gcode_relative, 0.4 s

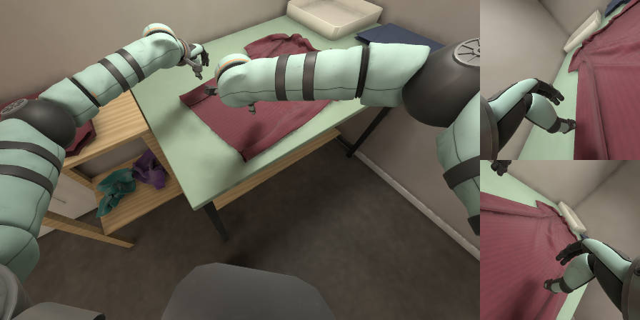R 607 41 97, 16 -6 -98, 93 -33 17, 41, tips 12 13 105, 18 66 105, 3 67 105. L 748 239 96, 26 -4 -96, -95 15 -27, 41, tips 13 -12 105, 18 -66 105, 4 -66 105. Base. Camera 183 14 477, 52 11 -85, 15 -99 -3

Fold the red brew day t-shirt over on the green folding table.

T1 G91 G1 X-21.0 Y3.4 Z-1.7 A0.5 B1.1 C7.7 S45.4
T2 G91 G1 X-11.9 Y7.7 Z-1.0 A0.3 B1.6 C9.5 S45.5
